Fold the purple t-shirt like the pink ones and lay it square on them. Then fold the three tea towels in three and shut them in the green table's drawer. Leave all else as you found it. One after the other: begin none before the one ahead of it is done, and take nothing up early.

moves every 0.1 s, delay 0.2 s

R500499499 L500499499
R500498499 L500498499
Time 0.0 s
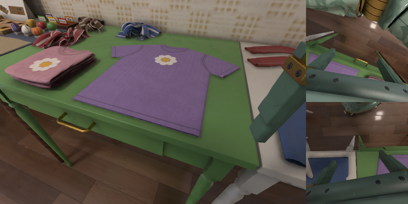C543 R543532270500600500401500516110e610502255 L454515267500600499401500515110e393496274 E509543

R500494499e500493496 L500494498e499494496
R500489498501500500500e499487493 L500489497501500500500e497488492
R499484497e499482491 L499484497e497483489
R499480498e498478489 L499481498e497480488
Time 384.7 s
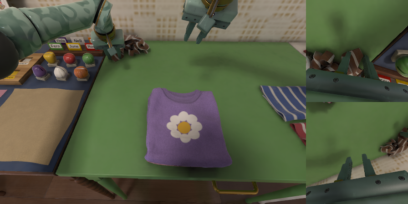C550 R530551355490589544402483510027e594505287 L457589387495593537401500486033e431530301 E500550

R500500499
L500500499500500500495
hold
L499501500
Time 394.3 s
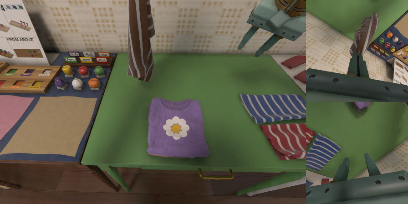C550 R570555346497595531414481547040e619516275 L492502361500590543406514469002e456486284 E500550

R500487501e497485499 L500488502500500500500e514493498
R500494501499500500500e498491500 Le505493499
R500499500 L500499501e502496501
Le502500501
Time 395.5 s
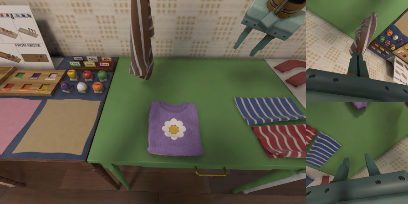C550 R570557351497595531414482547040e617516278 L492505366500590543406514469002e463491286 E500550

B499463499
B499456499
B498453499
B498450499
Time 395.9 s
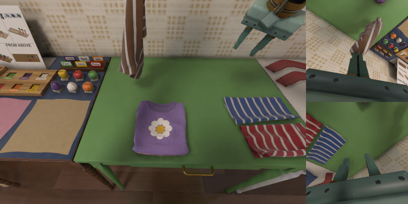C550 R570557351497595531414482547040e615516278 L492505366500590543406514469002e461491287 E500550

B498450499
L498499499 B499450499
B499454499
L498499500499500499500 B499459499
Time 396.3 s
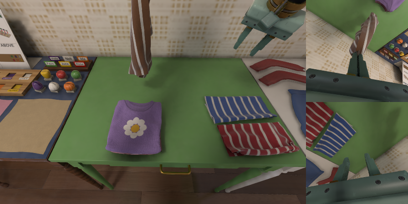C550 R570557351496595531414482547040e615516278 L492505366500590543406514469002e460491287 E500550

Le504503500 B499467499
B499475499
B499484500
B500493500
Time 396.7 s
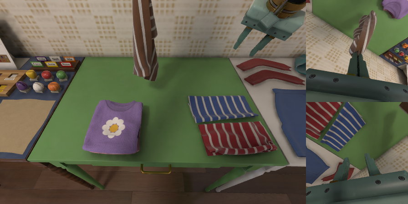C550 R570558351496595531414481547040e615516278 L492505366500591542406514469002e462492287 E500550

hold
hold
hold
hold
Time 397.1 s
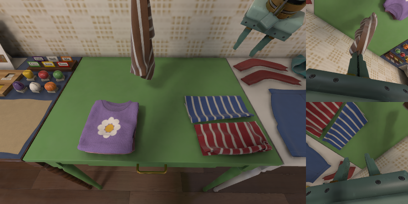C550 R570558351496595531414482547040e617516278 L492506366500591542406515469002e463491287 E500550

hold
hold
hold
hold
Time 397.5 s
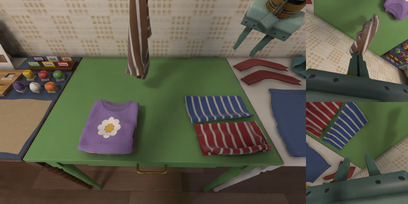C550 R570558351496595531414482547040e617516278 L492505366500591542406515469002e463491287 E500550

hold
hold
hold
hold
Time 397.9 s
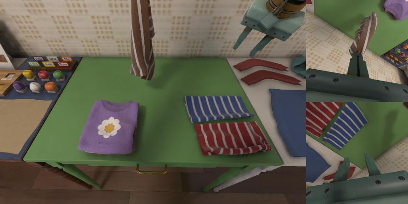C550 R570558351496595531414482547040e617516278 L492505366500591542406515469002e463491287 E500550

hold
hold
hold
hold
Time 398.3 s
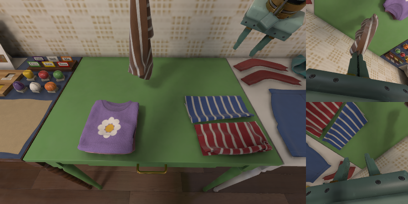C550 R570558351496595531414482547040e617516278 L492505366500591542406515469002e463491287 E500550

hold
hold
hold
hold
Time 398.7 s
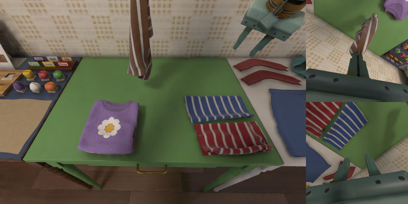C550 R570558351496595531414482547040e617516278 L492505366500591542406515469002e463491287 E500550

hold
hold
hold
hold
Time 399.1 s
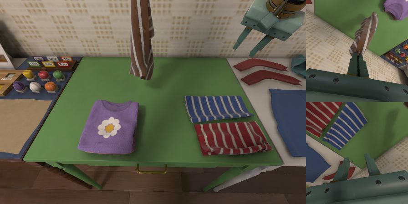C550 R570558351496595531414482547040e617516278 L492505366500591542406515469002e463491287 E500550

hold
hold
hold
hold
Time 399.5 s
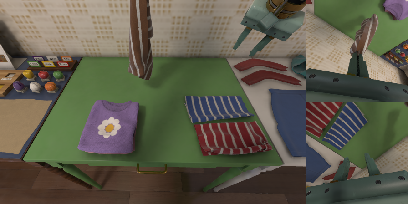C550 R570558351496595531414482547040e617516278 L492505366500591542406515469002e463491287 E500550

hold
hold
hold
hold
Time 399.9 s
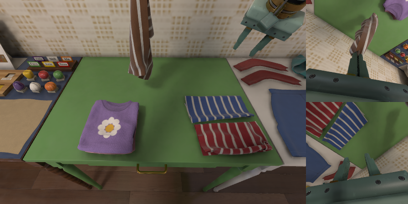C550 R570558351496595531414482547040e617516278 L492505366500591542406515469002e463491287 E500550

hold
hold
hold
hold
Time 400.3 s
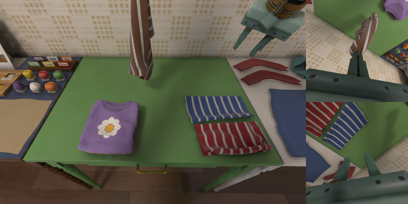C550 R570558351496595531414482547040e617516278 L492505366500591542406515469002e463491287 E500550

hold
hold
hold
hold
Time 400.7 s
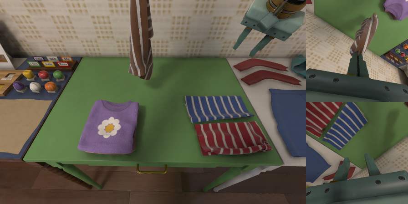C550 R570558351496595531414482547040e617516278 L492505366500591542406515469002e463491287 E500550

hold
hold
hold
hold
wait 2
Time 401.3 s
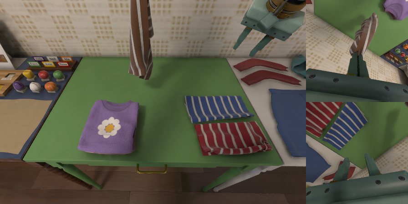C550 R570558351496595531414482547040e617516278 L492505366500591542406515469002e463491287 E500550

hold
R494500498503494501500
R488500496505488503503
R486501495506486504500
R486501495506487503500
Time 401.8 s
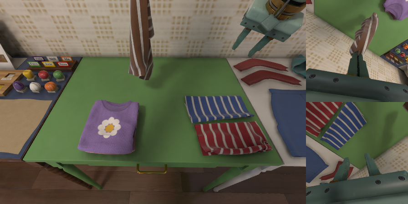C550 R568558351493594533411479541040e618516278 L492505366500591542406515469002e464491287 E500550

R486501496507487503500
R485500496507487503500
R485500496508487503500
R485500497508487503500
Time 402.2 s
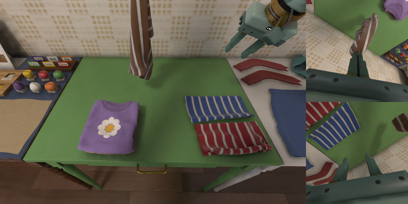C550 R562559349481590540406472520043e621520275 L492505366500591542406515469002e464492287 E500550

R485501497508487503500
R485501497509488502500
R485500497509488502500
R485499497510488502500
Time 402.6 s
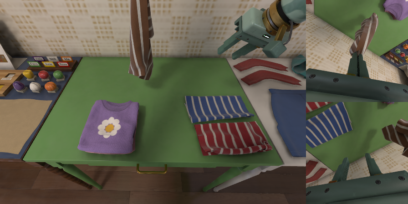C550 R555559348470584545406467498043e624523273 L492505366500591542406515469002e464492287 E500550

R485500497510489502500
R485500498510489502500
R485500498510489502500
R485499499511490502500
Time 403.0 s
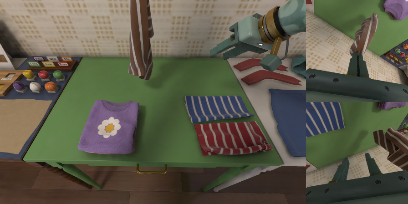C550 R549559347459575551409467476043e626527271 L492505366500591542406515469002e464492287 E500550

R485499499511490501500
R484500498511490501500
R484499499512491501500
R484499499512491501500
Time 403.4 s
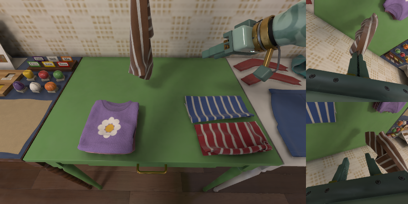C550 R542559346449566555415470457043e626530271 L492505366500591542406514469002e464492287 E500550

R484499499512492502500
R484500498513492502500
R484500499513492501500
R483499500513493501500
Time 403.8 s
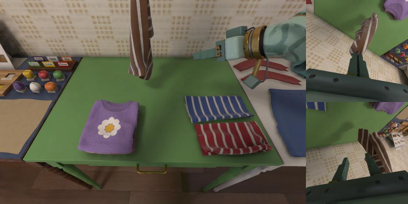C550 R535559346440554559422478441043e627533271 L492505366500591542406514469002e464492287 E500550

R483499499513494501500
R483500499513494501500
R484499499514494501500
R484499499513494501500
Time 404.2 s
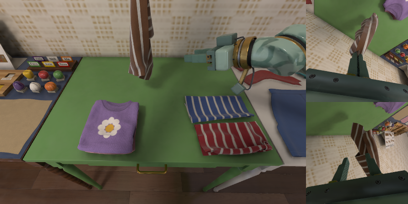C550 R528559346433541562429490430043e626538272 L492505366500591542406514469002e464492287 E500550

R490499499508497501500
hold
hold
hold
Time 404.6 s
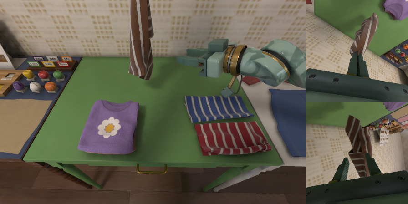C550 R522559346429531563434500425043e624543274 L492505366500591542406514469002e464492287 E500550

hold
R503499500494501504500 L499499499500497496500
R507499500488502508500 L499499498499494493500
R507499499487503509500 L499498497499493492500
R508499499486503509500e504492495 L500499498498493492500
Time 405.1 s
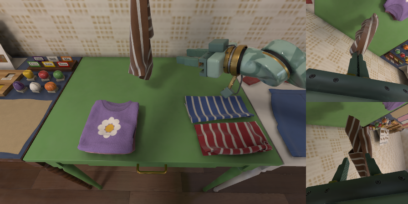C550 R523559346429531563433496426043e624543274 L492505366501591542407516467002e461490287 E500550

R508499500486503508500e503491496 L500499498498493492500
R507499500486503508500e503494496 L499500498498493491500
R506500499486503508500e502496497 L498499498498494491500
R506499500486503508500 L498498498498493492500
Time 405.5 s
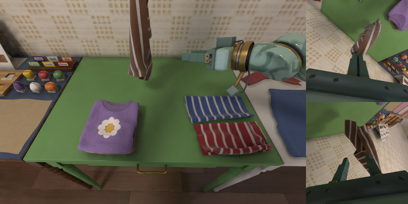C550 R526559346427534559432471432043e626540272 L492505366508591540414526457002e456489287 E500550

R507499500486503508500 L500499498497493492500
R507499500486503508500 L500499498497494492500
R506499500486503508500 L499499498497494492500
R505499500487503508500 L499499497497493492500
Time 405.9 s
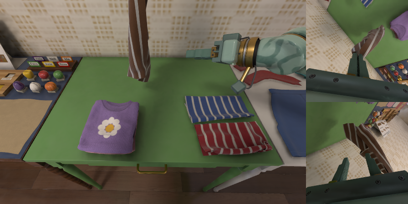C550 R529559346425538555434450444043e627538270 L492505365516591538422535448002e451488288 E500550

R505499500486503508500 L499499497497493492500
R505499500486503508500 L499498498497494491500
R505499501486504507500 L499499498496494492500
R505499501486504507497 L499499498496494492500
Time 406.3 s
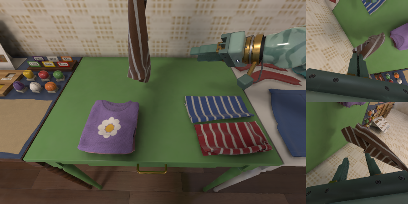C550 R532558346423539550439431460043e628539269 L492505364523590536433542439002e446488288 E500550

R505499500486503507500 L500498497496494492500
R504499500486503507500 L499499497496494492500
R503498501486503506500 L499499497496494492500
R502499501486503506500 L499499498496494492500
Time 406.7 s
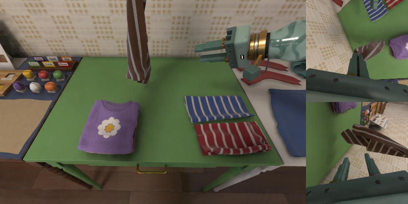C550 R534558347421541545446418480040e628540269 L491505363531589534444546431002e441489289 E500550

R502499501485504506500 L499499498495494492500
R502499500486504506500 L499499498495494492500
R502498501486504506500 L499499497495494492500
R501499501486503506500e499497502 L499499497495495492500
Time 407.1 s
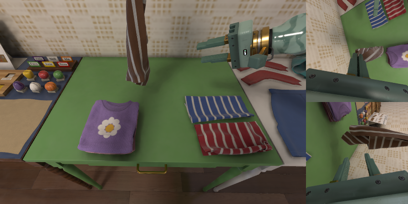C550 R536558348419543540454411502040e627540270 L491505363539587531457547423002e437490290 E500550

R501499501486503506500 L499499497495495492500
R502499501485504506500 L499499497494495492500
R502499501485504506500 L500498497494495492500
R501499502486503505500 L500499497494495492500
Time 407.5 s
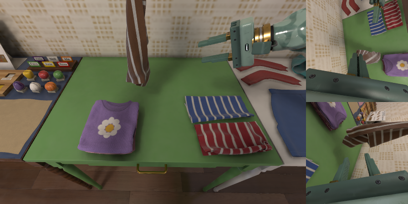C550 R536558348417544535463410524040e626539271 L491505362547584528469545416002e432491291 E500550

R501499502486503505500 L499499497494495492500
R501499502485503505500 L498499498494495492500
R501499502485503505500 L499499497494495492500
R501499502485503505497 L500499497493496493500
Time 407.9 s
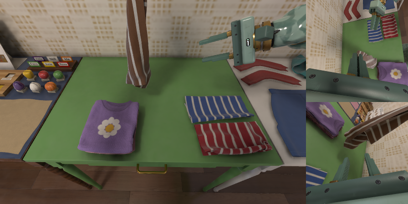C550 R537558349415544530472415546040e625539273 L491505361555580525481540410002e428493291 E500550

R501499503485503504500 L499499497493496493500
R501499503486503504500 L500499497493496492500
R501498503486503504500 L499498497493496492500
R501498503485503504500 L498499497493496492500
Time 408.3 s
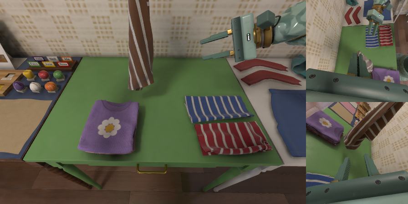C550 R538558351413544523480427565037e623539276 L490505360562576521492533406002e425496292 E500550

R501499503485503504500 L499499497493496492500
R500499503485503504500 L499499497493496492500
R500499503485503504500e495496506 L499499496492497493500
R501499503485503504500 L500498496492497493500
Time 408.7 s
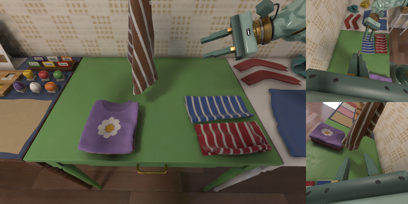C550 R538557352411543517488443581037e621539279 L490505359570570517502523403002e421499293 E500550

R501499504485503504500 L500499497492497493500
R500499504485503503500 L499499497492497492500
R500499504485502503500 L499499497492497492500
R500498503485502503500 L499499496492498493500
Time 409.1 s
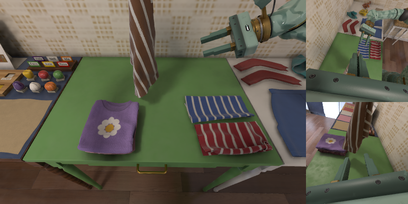C550 R538557354409541511495463593037e618538281 L490504358576563513508511401002e418502294 E500550

R500499503485502503500 L499499496492498493500
R500499504486502503500 L499499496492498493500
R500499502492501502500 L499499498495499496500
hold
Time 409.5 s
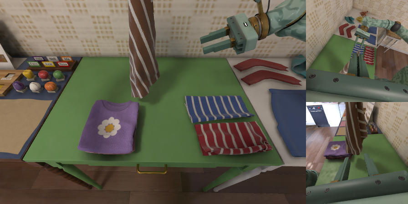C550 R539556356408538505499485599037e615537285 L490504356583556509513497401002e414506294 E500550

R500500499
hold
hold
hold
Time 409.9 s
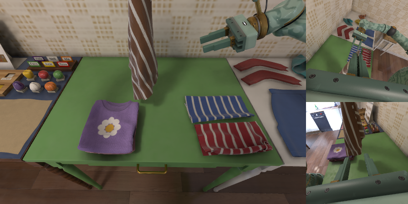C550 R539557357407537503500492600037e614538286 L490504356585553508514492401002e413507294 E500550

hold
L500500499
hold
hold
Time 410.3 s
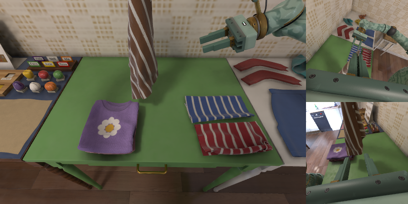C550 R538557356407537503500492600037e614538286 L490504356584553508514493401002e413507294 E500550

hold
hold
hold
hold
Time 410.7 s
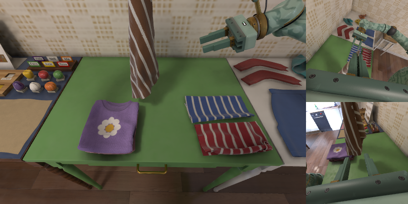C550 R538557356407537503500492600037e614538286 L490504356584553508514493401002e413507294 E500550

hold
hold
hold
hold
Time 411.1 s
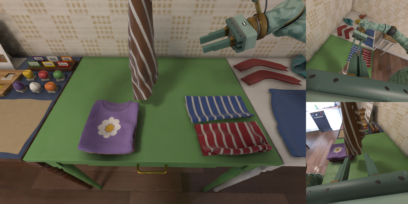C550 R538557357407537503500492600037e614538286 L490504356584553508514493401002e413507294 E500550

hold
hold
hold
hold
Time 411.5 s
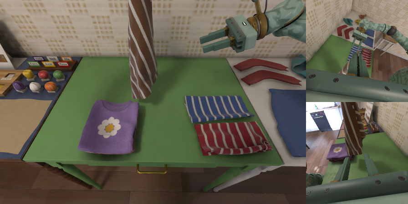C550 R538557357407537503500492600037e614538286 L490504356584553508514493401002e413507294 E500550

hold
hold
hold
hold
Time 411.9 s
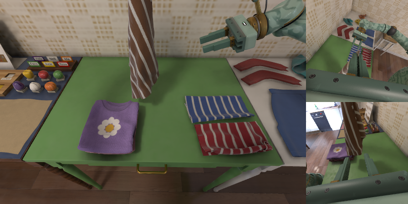C550 R538557357407537503500492600037e614538286 L490504356584553508514493401002e413507294 E500550

hold
hold
hold
hold
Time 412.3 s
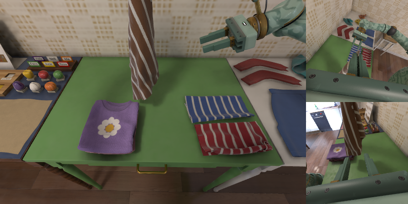C550 R538557357407537503500492600037e614538286 L490504356584553508514493401002e413507294 E500550

hold
hold
hold
hold
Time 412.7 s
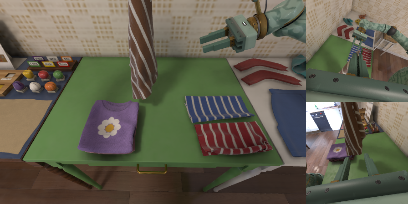C550 R538557357407537503500492600037e614538286 L490504356584553508514493401002e413507294 E500550

hold
hold
hold
hold
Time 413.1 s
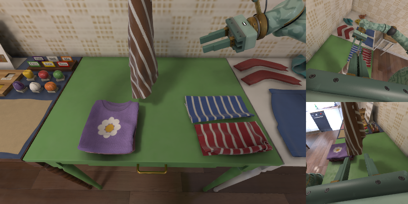C550 R538557357407537503500492600037e614538286 L490504356584553508514493401002e413507294 E500550

hold
hold
hold
hold
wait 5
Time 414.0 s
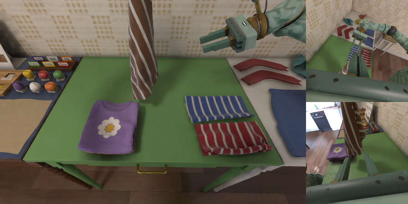C550 R538557357407537503500492600037e614538286 L490504356584553508514493401002e413507294 E500550

hold
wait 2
R499502499499501500500 L500499500505501504500
R498505499 L501499502511503509500
R497506499 L502499502513504511500
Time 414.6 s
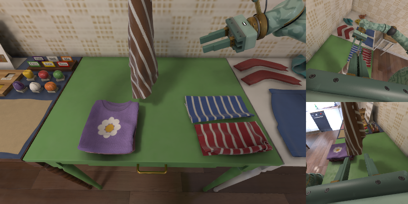C550 R538557357407537503500492600037e614538286 L490504356584553508514493401002e413507294 E500550

R497505499500501500500 L501500503512504512500
R497505499 L501500503512504512500
R497506499 L501500503512504511500
R496506498499501500500 L501500503511505511500
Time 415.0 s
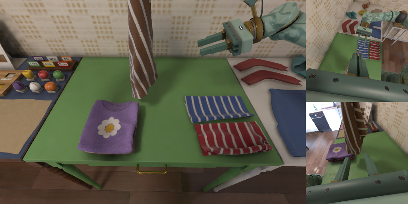C550 R537559356407537504502493600037e614539286 L490504358575565514506514401002e418502294 E500550

R496506499 L500499503511506512500
R497506499500501500500 L501499503511506512500
R497506499500501500500 L501499502511506511500
R497505499 L501500502510506511500
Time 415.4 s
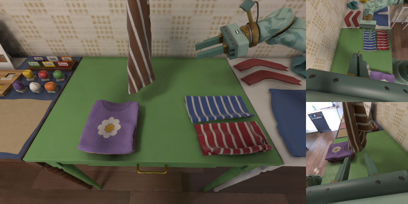C550 R536562356407537505503494600037e614540286 L490504359564575520494530405002e423497293 E500550

R496505499500501500500 L501500503510507512500
R496506499 L501500503510507512500
R496506499499501500500 L501499502509507511500
R495505498 L500500502508508511500
